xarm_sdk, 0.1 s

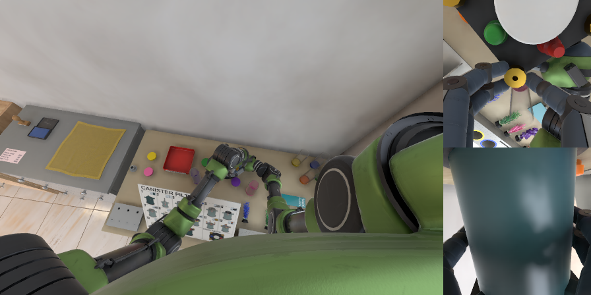R 443 -140 75, 33 92 -21, -94 34 0, 99, tips 0 -56 145, 12 61 146, -12 60 147. L 374 -163 168, 0 0 -100, 41 -91 0, 16, tips 0 17 144, 12 -18 146, -12 -16 146. Base. Head -14 63. Camera 90 -16 985, 44 -11 -89, -25 -97 0
right.set_servo_cartesian([442.7, -139.9, 75.5, 179.6, 77.8, -110.2])
right.set_gripper_position(669)
right.move_thumb(0.0, -55.9, 145.2)
right.move_index(11.5, 60.5, 146.5)
right.move_middle(-11.5, 60.2, 146.9)
left.set_servo_cartesian([373.6, -162.9, 168.5, 180.0, 0.1, 24.5])
left.set_gripper_position(111)
left.move_thumb(0.0, 16.9, 144.3)
left.move_index(11.5, -17.8, 146.1)
left.move_middle(-11.5, -15.5, 145.7)
base.move(0.0, 0.0, 0.0)
head.move(-14.4, 62.9)

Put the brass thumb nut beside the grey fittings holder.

right.set_servo_cartesian([440.3, -139.4, 65.3, 180.5, 77.0, -109.3])
right.set_gripper_position(568)
right.move_thumb(0.0, -13.8, 139.7)
right.move_index(11.5, 22.7, 145.7)
right.move_middle(-11.5, 22.3, 145.9)
left.set_servo_cartesian([374.3, -163.4, 170.8, 180.0, 0.0, 28.8])
left.set_gripper_position(10)
left.move_thumb(0.0, 6.7, 140.6)
left.move_index(11.5, -7.4, 142.5)
left.move_middle(-11.5, -8.3, 143.2)
base.move(0.1, -0.1, 0.0)
head.move(-14.3, 62.9)
